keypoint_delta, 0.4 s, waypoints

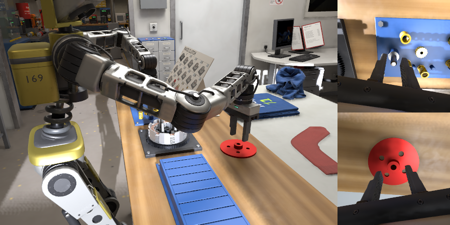R 234 411 807, 0 100 0, -52 0 85, 46. L -87 414 1066, 0 100 0, -3 0 100, 29. Base. Camera 468, -1 37 93, 100 2 0

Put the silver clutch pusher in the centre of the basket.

R500500500 L500500500501500471499501528 B500500500
